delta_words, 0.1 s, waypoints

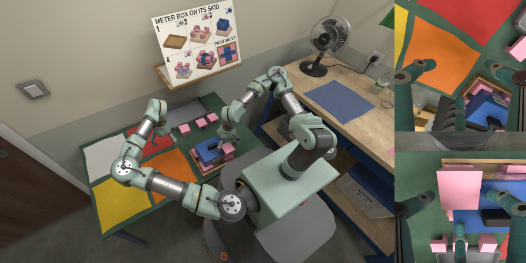R 145 863 552, -2 100 1, -100 -2 2, 82, tips 0 -54 146, 48 28 147, -32 19 147. L -170 814 540, 1 100 0, 1 0 100, 89, tips 0 53 146, 46 -26 147, -45 -26 147. Base. Camera 993, 0 81 59, 100 0 0

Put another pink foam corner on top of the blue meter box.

R down 1 open 5t500506500i499499500m488507499 L away 1 open 1t500499500i500500500m501500500 B501500500
